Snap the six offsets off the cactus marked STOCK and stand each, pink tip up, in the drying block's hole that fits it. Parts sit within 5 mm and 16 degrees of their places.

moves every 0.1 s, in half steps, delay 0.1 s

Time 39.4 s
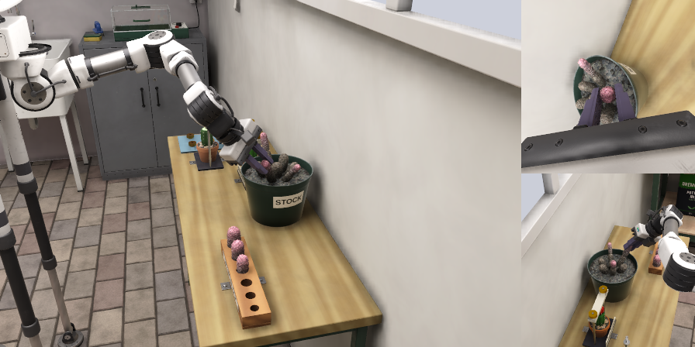C528 R503637518561576522453557433022e427574585

R501496497506522515500
R498496497506522515497
R498492497505518509500
R497490495503512505500
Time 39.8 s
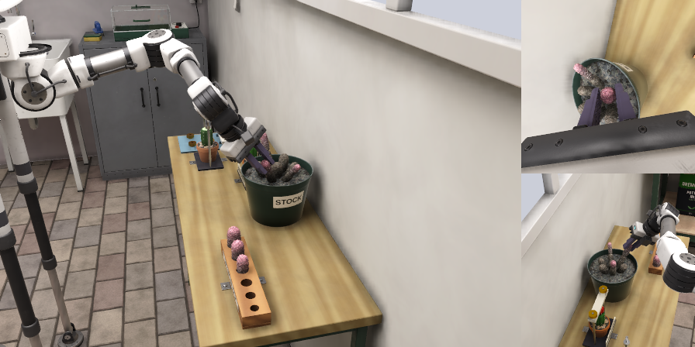C528 R503637518557581517439555443023e427573586

hold
hold
hold
hold
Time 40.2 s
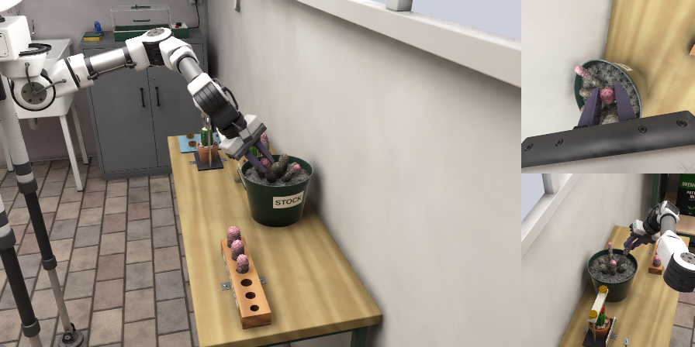C528 R503636517556581516437554445022e427573586

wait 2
R496486489
R493472472498500501500
R488460442491502505500
R485460416486504508500
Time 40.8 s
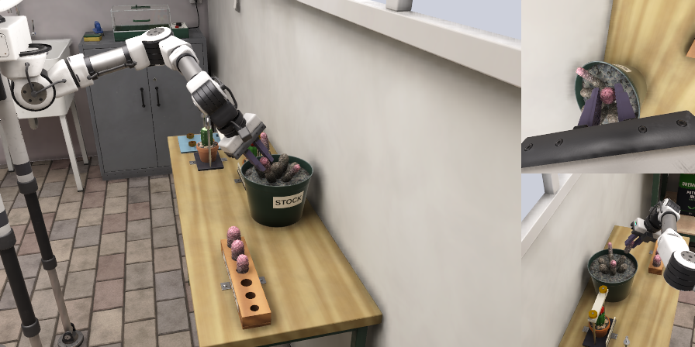C528 R502632514556582515437553444022e427571583

R483464395481508511500
R481472384479508512500
R480484378476508511500
R479494376475508512500
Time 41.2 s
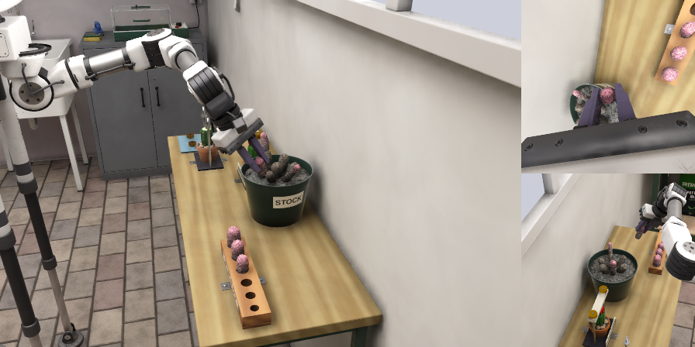C528 R499626495551586503431543441022e430572575

R480508378475510512500
R482522382475510512500
R482548391475508512500
R487568402475508512500
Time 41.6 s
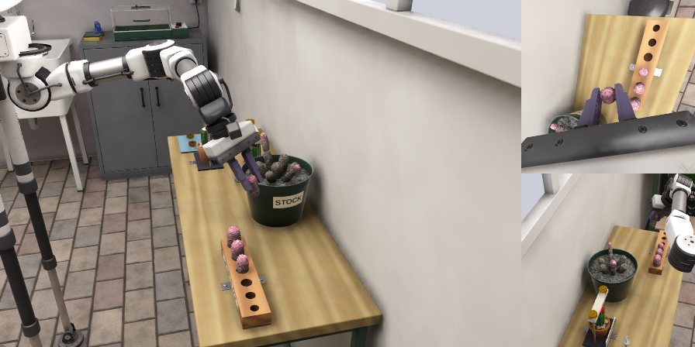C528 R494628468542589483424524440022e434580559

R488588422476508511500
R492600440476508511500
R495606462478508510500
R497602479482506508500
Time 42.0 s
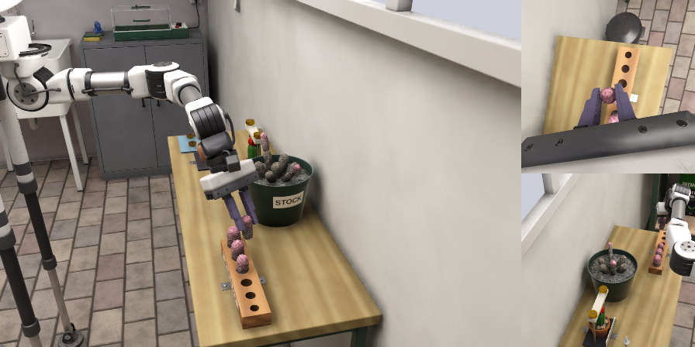C528 R492643453534589468420509441022e435591555

R499584489490504506500
R500562496495502503500
R499534498
hold
